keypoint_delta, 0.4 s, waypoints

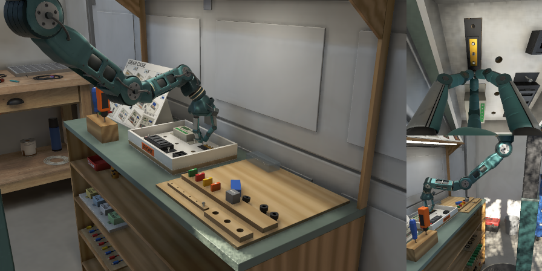R -7 493 1422, 1 100 0, -100 1 -2, 5, tips 0 -10 152, 10 6 152, -9 5 152. Base. Camera 1389, 0 32 95, 100 1 0

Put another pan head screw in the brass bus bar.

R501511499492500500502500500t500504498i495497497m505497497 B500500500
